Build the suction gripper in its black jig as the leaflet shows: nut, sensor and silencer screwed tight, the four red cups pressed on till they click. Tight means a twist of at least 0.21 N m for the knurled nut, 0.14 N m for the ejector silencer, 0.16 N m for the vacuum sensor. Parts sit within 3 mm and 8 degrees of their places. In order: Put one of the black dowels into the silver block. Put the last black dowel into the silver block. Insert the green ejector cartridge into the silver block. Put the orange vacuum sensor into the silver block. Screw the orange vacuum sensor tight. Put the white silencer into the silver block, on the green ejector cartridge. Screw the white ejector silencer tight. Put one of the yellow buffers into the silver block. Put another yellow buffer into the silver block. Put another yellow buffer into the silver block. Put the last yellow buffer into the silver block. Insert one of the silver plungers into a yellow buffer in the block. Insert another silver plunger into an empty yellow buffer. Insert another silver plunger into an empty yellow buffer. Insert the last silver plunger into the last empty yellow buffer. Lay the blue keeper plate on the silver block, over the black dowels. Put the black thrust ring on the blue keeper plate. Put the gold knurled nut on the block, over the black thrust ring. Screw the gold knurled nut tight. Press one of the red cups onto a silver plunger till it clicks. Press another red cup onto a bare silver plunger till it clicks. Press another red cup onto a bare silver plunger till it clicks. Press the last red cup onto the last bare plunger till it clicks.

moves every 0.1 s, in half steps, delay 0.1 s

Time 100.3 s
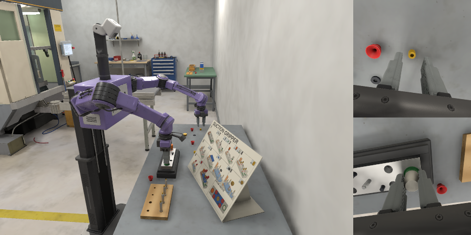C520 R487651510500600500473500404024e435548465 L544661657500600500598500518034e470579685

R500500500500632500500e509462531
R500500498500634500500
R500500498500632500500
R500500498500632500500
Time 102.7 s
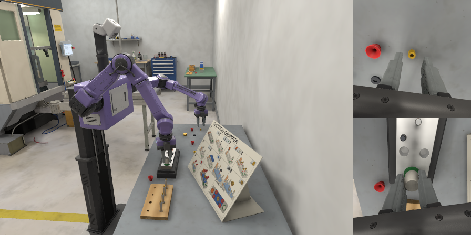C520 R487652510500600500598500518024e442526514 L544661657500600500598500518034e470579685

R500500500500502500507
R500500500500494500500
R500500500500462500500
R500500500500424500500
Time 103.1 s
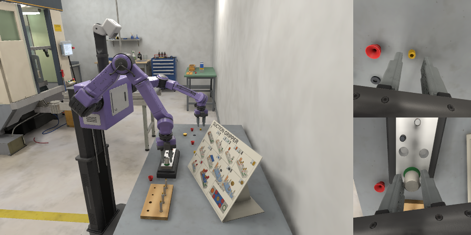C520 R487652510500600500598500520031e442526513 L544661657500600500598500518034e470579685

R500498500500396500500
R500500500500388500500
R498500500500386500500
R498500500500394500500
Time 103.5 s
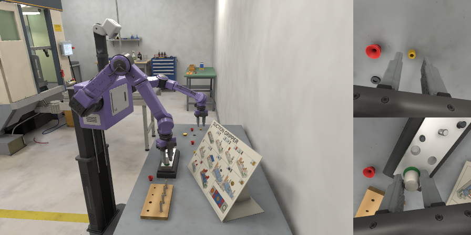C520 R487652510500600500569500572031e441526506 L544661657500600500598500518034e470579685

R500500500500426500500
R500500500500464500500
R500500500500490500500
R500500500500498500481
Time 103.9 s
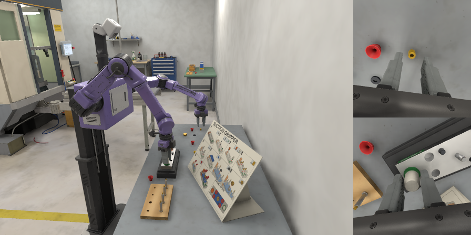C520 R487652510500600500534500594031e441527502 L544661657500600500598500518034e470579685

hold
hold
R500500500500502500500
R500500500500508500500
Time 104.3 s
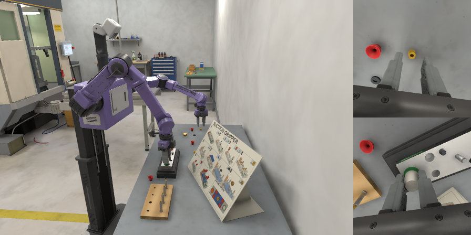C520 R487652510500600500533500594024e441527501 L544661657500600500598500518034e470579685

R500500500500538500500
R500500500500572500500
R500500500500598500500e501496536
R500500500500600500500 L500500500
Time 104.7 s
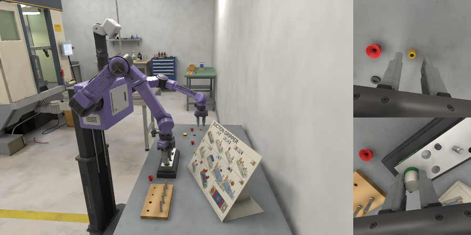C520 R487652510500600500562500578025e441526506 L544661657500600500598500518034e470579685

R498500500500572500500
hold
R500500500500512500500
hold
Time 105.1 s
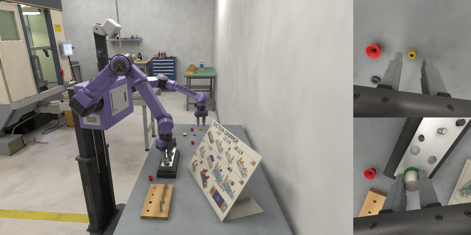C520 R487652510500600500583500556024e441526509 L544661657500600500598500518034e470579685

hold
L500514498
L501528496
L501538496
L500536498
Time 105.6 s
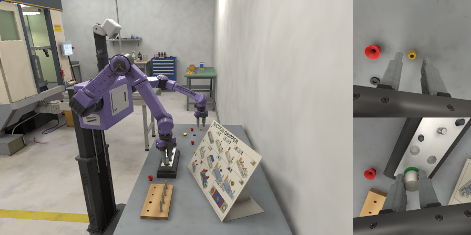C520 R487652510500600500583500556024e442526509 L545664656500600500598500518034e471580684

L498524498
hold
L500502500
R500500500500502500510 L500500500500500500466
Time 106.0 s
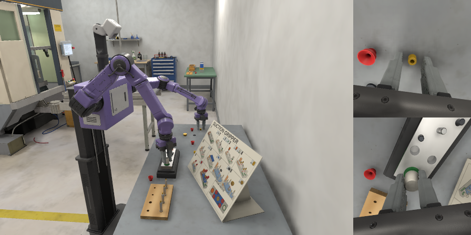C520 R487652510500600500583500556024e442526509 L544668656500600500598500518034e472581683

R500500500500502500509
hold
hold
R498496500 L500496500
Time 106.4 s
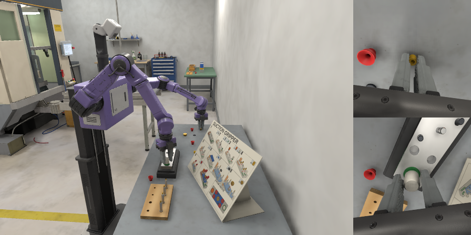C520 R487652510500600500584500555033e442526509 L544668656500600500598500518013e472581683

R498486500 L500486500
R498472498 L500470500
R492452487 L500440500
R484438472 L500414498
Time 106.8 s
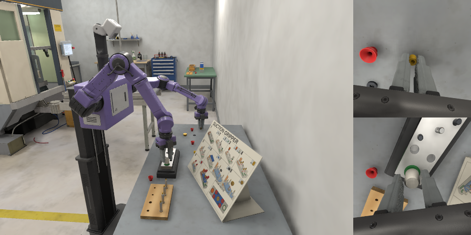C520 R486648510500600500584500555033e439523509 L545664656500600500598500518013e471579684

R468436448 L495390491
R453446426 L489382477e484472515
R439462406 L477388457e488478512
R433476393 L468406434
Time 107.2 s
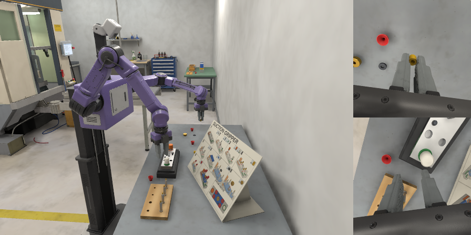C520 R479637498501600500584499555033e429515502 L543644653501600500598499518013e468574688

R428484387 L456436410
R428488387 L445462393
R429488389 L440482382
R431488393 L437492378
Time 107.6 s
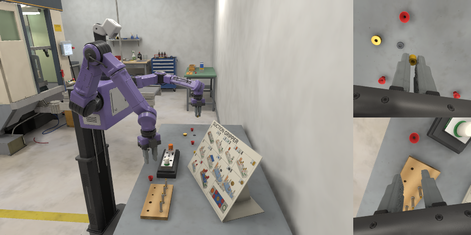C520 R467635479501600501584499555033e418512491 L534635636501600500598499518013e468571687

R439488402e446498451 L437498376e530494471
R447492417e453500458 L437502378e535496464
R462494439 L437500378e538496458
R476496461 L437500378e541492451
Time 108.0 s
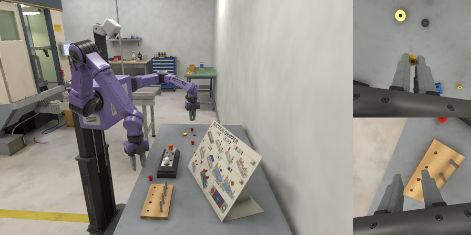C520 R457633463501600501584499555033e409512483 L523635614500600500598500518013e474570681

R489498481 L437500378e544490443
L439500380e546490432
R500500498 L439500380e547490422
L439500378e544490418
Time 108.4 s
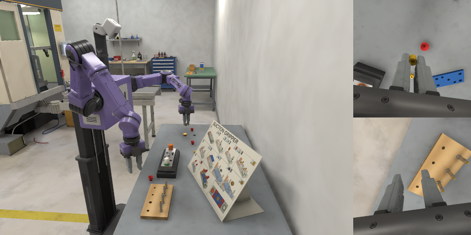C520 R456633461500600500584500555033e408512482 L512635592500600501598500518013e482568670

L437500378e541488411
L437500378498502500500e538490401
L437498378e533490394
L439498378e526492391
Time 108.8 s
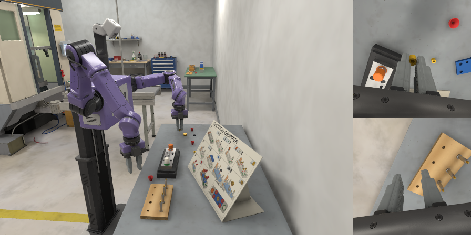C520 R455633461500600500584500555033e408512482 L501635571500600501599500517013e489566652

L439502380e519494384
L440510382e511500385
L445526393e504508392
L452546408e500526403
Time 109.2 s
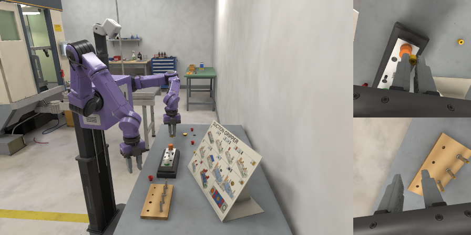C520 R456633461500600500584500555033e408512482 L490636550500600501599500517013e492565632

L468564436e498536432
L480570461e499546454
Re502500500 L493560483
L497542494
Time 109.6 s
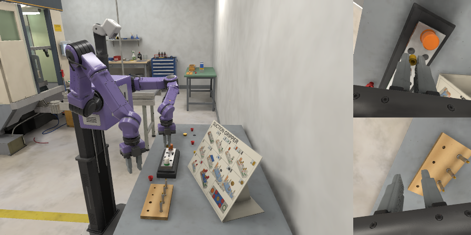C520 R456633461500600500584500555033e408511482 L485647540499600500599501517013e491572622

L502526502
hold
hold
hold
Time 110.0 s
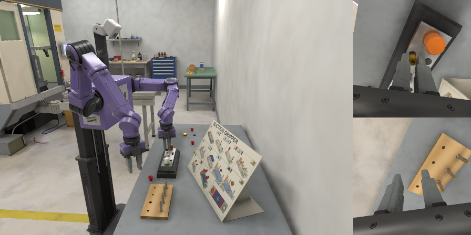C520 R455633461500600500584500555033e408512482 L485651541500600500599500517013e491574622

hold
L500506500
L500512500
L498516500
L498516500
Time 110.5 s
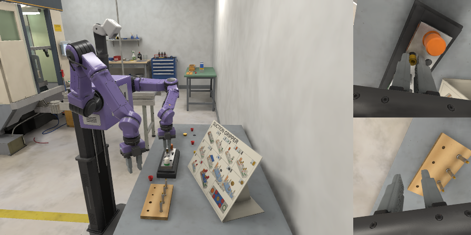C520 R455633461500600500584500555033e408512482 L486652541500600500599500517013e491575622

L500516500
L500514500
L500510502
hold
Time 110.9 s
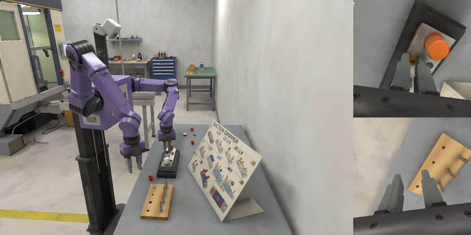C520 R456633461500600500584500555033e408512482 L485655541500600500599500517013e491576621

hold
hold
L500500500500500500510
L500500500500500500509
hold
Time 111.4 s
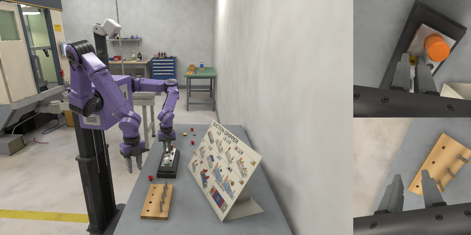C520 R455633461500600500584500555033e408512482 L485655541500600500599500517023e491577621

hold
L500496500
L502478500
L508460499500500500512
L540456498
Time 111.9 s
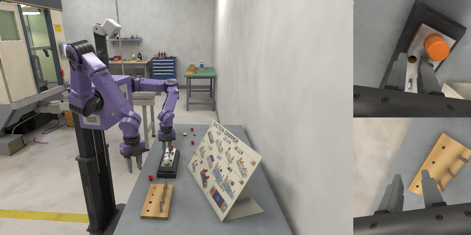C520 R456633461500600500584500555033e408512482 L486653541500600500599500517022e491574622

L577468499e503494504
L612488503e501512504
L625504510e500522500
L622514530e501520510
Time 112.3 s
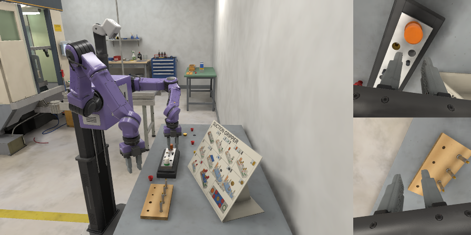C520 R455633461500600500584500555033e408512482 L499648541499600500599501517034e491575622

L613516554e504520526
L595516583e506516554
L580518599e505512572
L562528602e503516572
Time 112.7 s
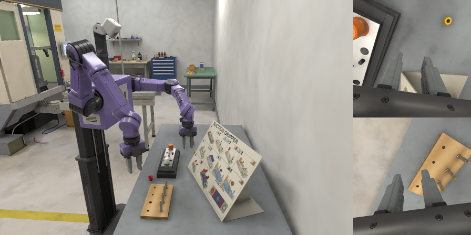C520 R456633461500600500584500555033e408512482 L519651551499600500599501517034e492578630

L550540590e497520563
L529552560e497526535
L514550528e498524510
L503536506e498518498
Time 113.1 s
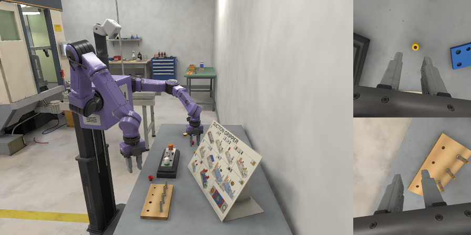C520 R456633461500600500584500555033e408512482 L527658565499600499599501517034e492582638

hold
hold
hold
hold
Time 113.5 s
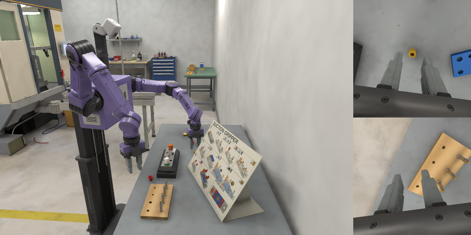C520 R455633461500600500584500555033e408512482 L527661565500600500599500517034e492583638

L500514500
L500528498
L500538498
L500534498
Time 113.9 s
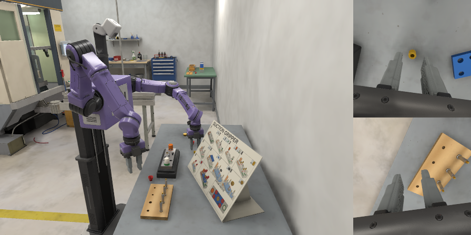C520 R455633461500600500584500555033e408512482 L527664565500600500599500517034e491584636

L500522500
hold
hold
L500500500500500500466
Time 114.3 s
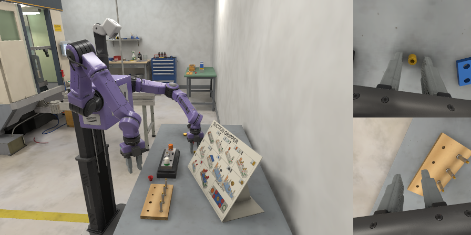C520 R456633461500600500584500555033e408512482 L527668565500600500599500517034e491586636

hold
L500500500
hold
L500498500
L500488500
